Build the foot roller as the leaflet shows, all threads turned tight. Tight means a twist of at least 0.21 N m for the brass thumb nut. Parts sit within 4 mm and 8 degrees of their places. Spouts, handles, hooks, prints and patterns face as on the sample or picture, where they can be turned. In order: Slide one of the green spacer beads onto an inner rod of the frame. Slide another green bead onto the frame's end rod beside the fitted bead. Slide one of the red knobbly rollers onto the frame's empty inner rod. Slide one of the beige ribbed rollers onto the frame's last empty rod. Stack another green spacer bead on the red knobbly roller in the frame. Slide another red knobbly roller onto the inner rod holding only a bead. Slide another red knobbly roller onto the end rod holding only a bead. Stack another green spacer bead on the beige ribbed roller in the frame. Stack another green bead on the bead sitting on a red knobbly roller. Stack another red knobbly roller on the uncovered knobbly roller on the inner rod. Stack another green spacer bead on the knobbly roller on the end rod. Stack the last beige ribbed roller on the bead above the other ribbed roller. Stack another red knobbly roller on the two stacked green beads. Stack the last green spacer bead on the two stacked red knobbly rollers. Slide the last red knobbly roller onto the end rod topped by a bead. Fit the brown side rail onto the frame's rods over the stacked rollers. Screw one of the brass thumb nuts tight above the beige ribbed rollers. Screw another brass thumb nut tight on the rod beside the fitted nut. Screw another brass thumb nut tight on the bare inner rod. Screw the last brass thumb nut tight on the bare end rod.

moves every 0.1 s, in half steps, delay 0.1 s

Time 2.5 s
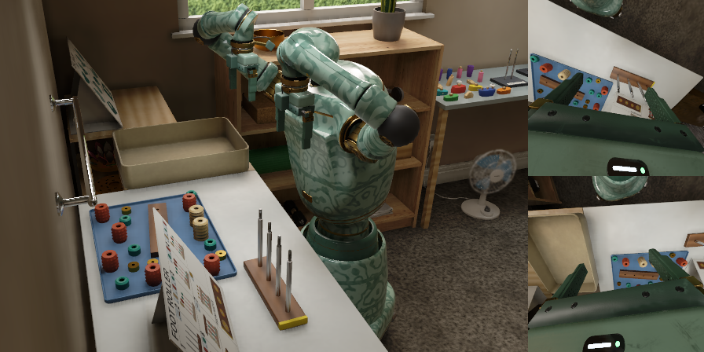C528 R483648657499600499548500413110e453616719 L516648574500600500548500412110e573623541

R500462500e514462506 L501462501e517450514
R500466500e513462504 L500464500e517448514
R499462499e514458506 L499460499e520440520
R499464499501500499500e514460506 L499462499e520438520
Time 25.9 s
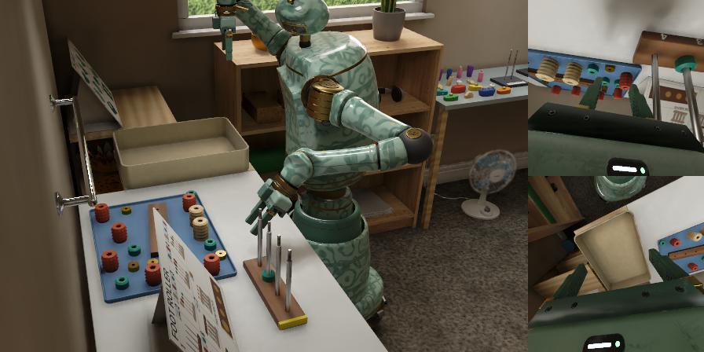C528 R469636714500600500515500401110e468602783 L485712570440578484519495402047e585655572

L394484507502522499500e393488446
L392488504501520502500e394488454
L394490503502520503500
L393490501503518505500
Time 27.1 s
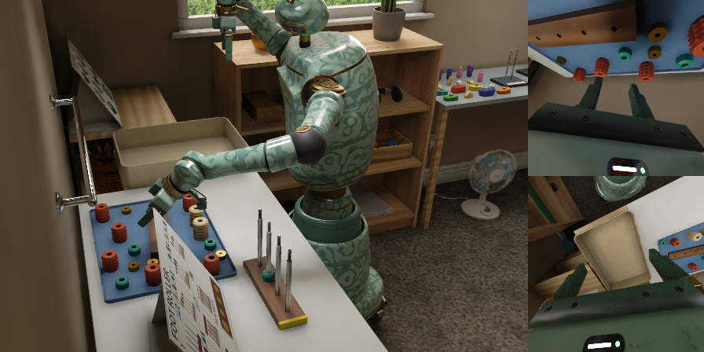C528 R469636714500600500515500401110e468602783 L415712573437576516476500403047e517651565

L471572493499504503500
L492556493
L502536495
L502516496
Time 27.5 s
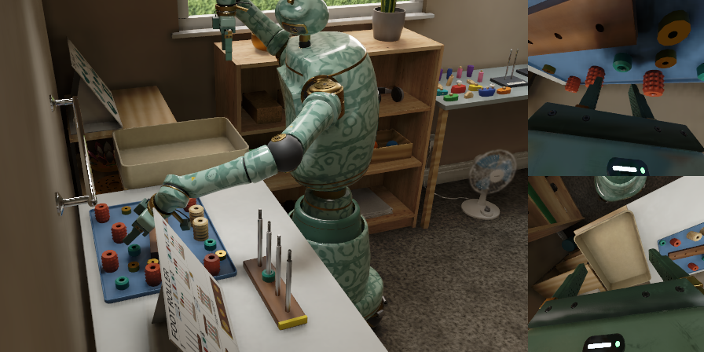C528 R469636714500600500515500401110e468602783 L409724572437575519472501404047e511657567

hold
hold
hold
hold
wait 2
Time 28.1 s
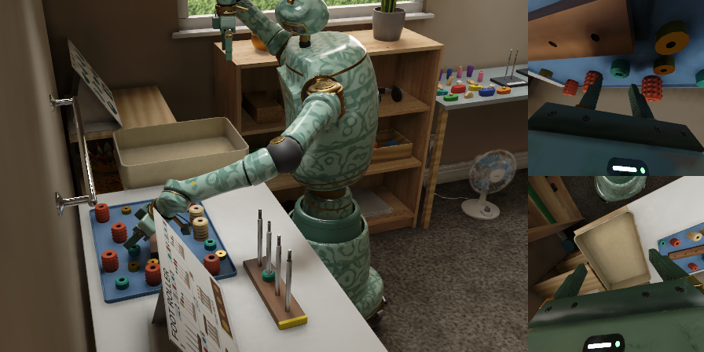C528 R469636714500600500515500401110e468602783 L409726572437575518473500404047e511658568

L502506499500502500500
L502516496
L501528497
L502532499
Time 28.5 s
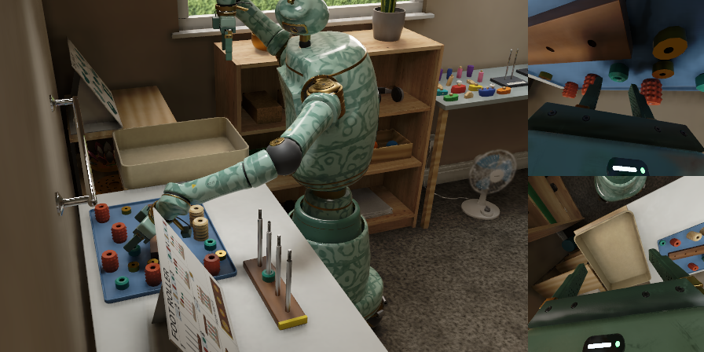C528 R469636714500600500515500401110e468602783 L410729571437575519472500404047e511659568

L502524499
L500514500
hold
hold
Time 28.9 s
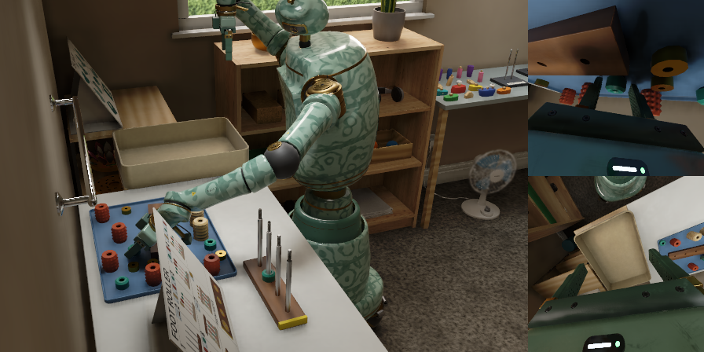C528 R469636714500600500515500401110e468602783 L409734571437575519472500404047e509662569

L502498499
L502498499498500501460
L502498499500500500460
L501498502500500500460
L501500502500500500490
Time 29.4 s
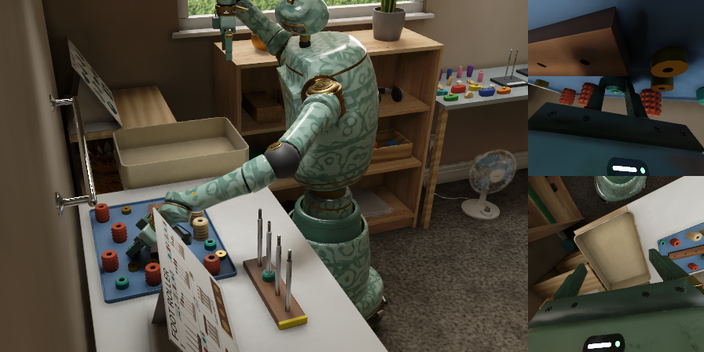C528 R469636714500600500515500401110e468602783 L410734571437575519472500404033e510662569

L500498500501500502490
L500498500500500500490
hold
L501500502
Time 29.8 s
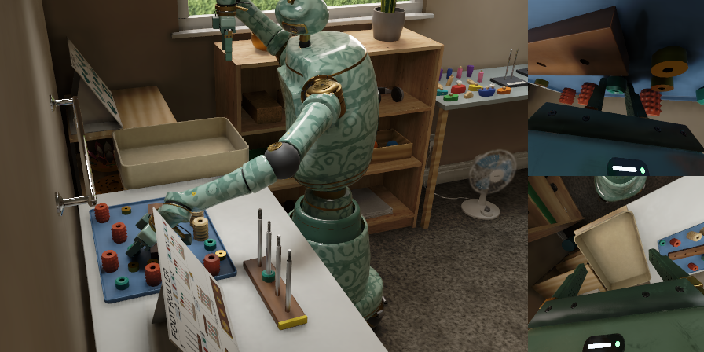C528 R469636714500600500515500401110e468602783 L409734571436575519472500404032e510662569

hold
hold
hold
L502488499
L504476500
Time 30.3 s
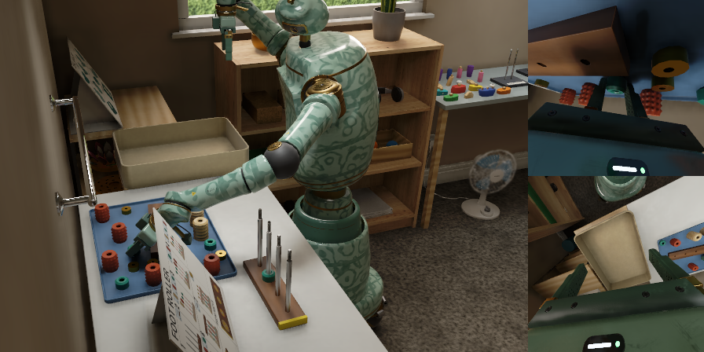C528 R469636714500600500515500401110e468602783 L410733571437575518472500404032e510662569

L518456499501496502500e525464483
L537444497501492502500
L566442495500488500500
L587448495499484498500
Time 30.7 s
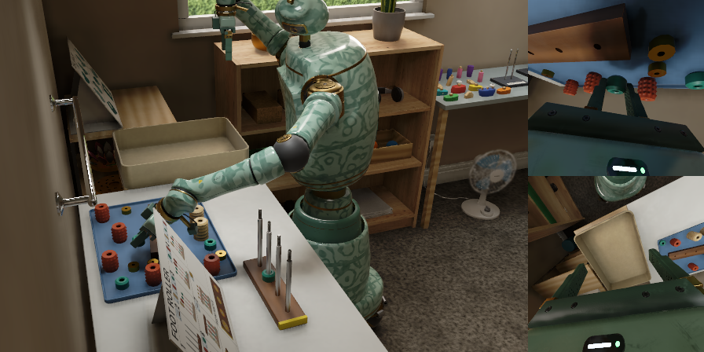C528 R469636714500600500515500401110e468602783 L415724571435575516476500403032e515656566

L597452496500482500500
L598452495500482500500
L598452495502482499500
L597452493502482499500
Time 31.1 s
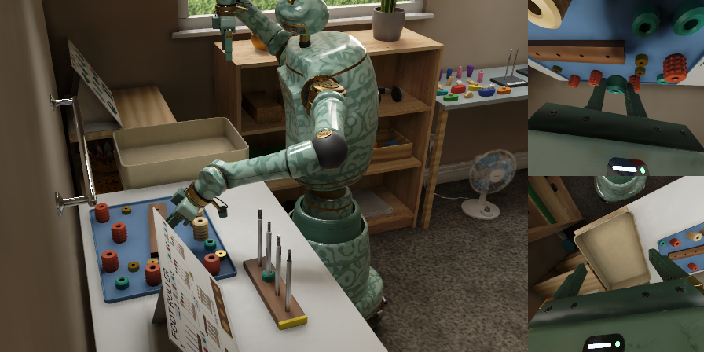C528 R469636714500600500515500401110e468602783 L438712569434575505492500400032e543650560

L597452493500480500500
L597452493500480500500
L599452492499482498500e603520524
L598452490499482498500e605522535
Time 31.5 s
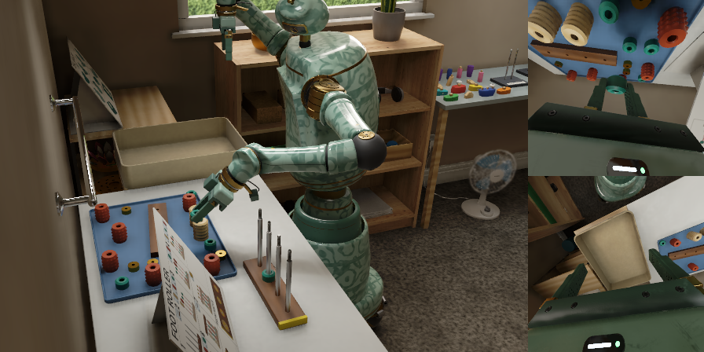C528 R469636714500600500515500401110e468602783 L459701568433574495506499400032e567653563

L597452493500480500500e597518541
L599452492500480500500e592510549
L599452492501482497500e592508553
L598454490501482497500e586504559
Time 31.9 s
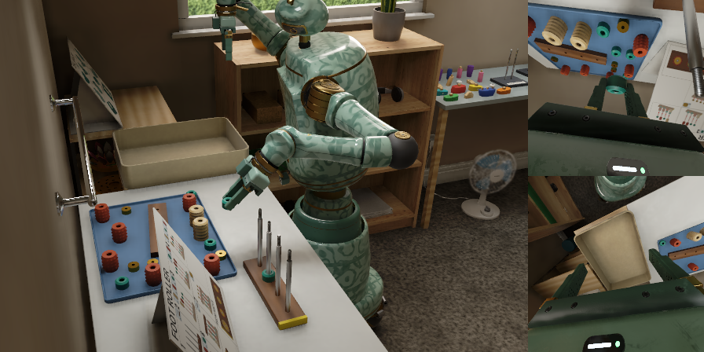C528 R469636714500600500515500401110e468602783 L480691567435574486521499402032e588656574

L596454482499480498500e577500562
L588456473499482498500e567498561
L551470453500486500500e528496530
L515488434500492500500e500498500
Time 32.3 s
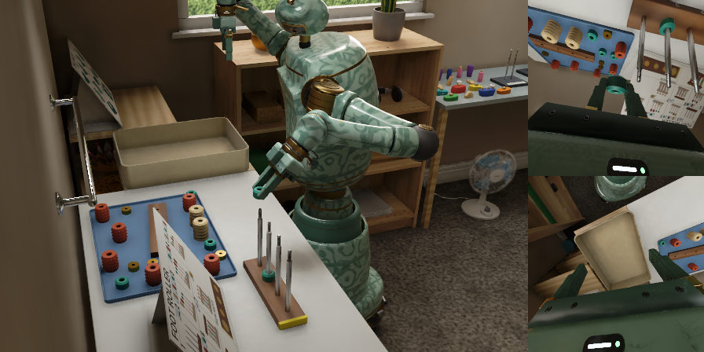C528 R469636714500600500515500401110e468602783 L497682561437574477533499406032e601657585

L497498442e485498486
L492502465499498498500
L495500487
hold
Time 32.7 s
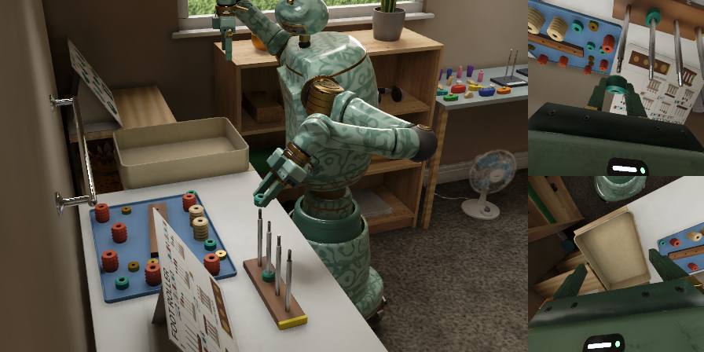C528 R469636714500600500515500401110e468602783 L496683552438575476534499406032e599656582

L502498499
hold
hold
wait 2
L499510503
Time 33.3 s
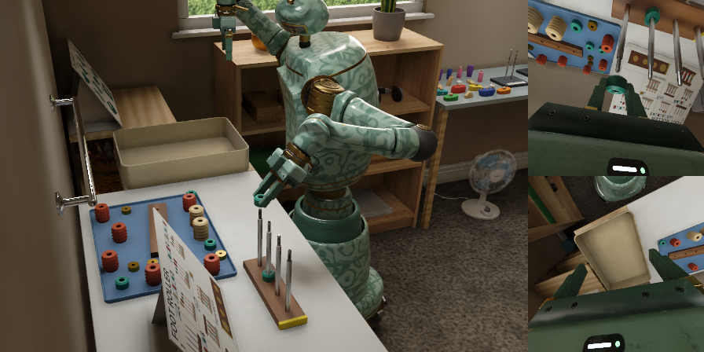C528 R469636714500600500515500401110e468602783 L496682552438575476535499406032e598656582

L498524504502500499500
L498538501
L498552501e503522505
L501562502e502530508
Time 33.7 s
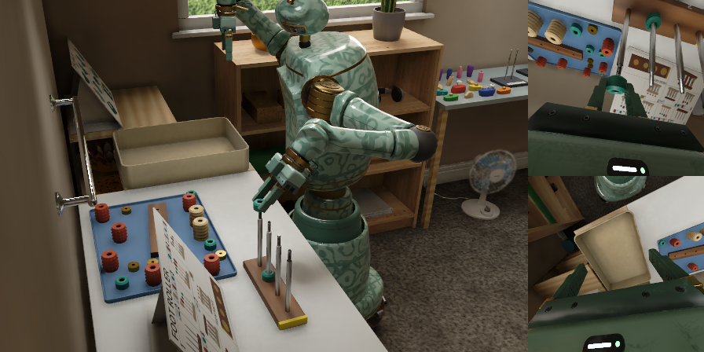C528 R469636714500600500515500401110e468602783 L495689552439575477535499406032e598658583

L501568502e502528508
L503580501e502526508
L500592500e498530505
L500596500e496536505
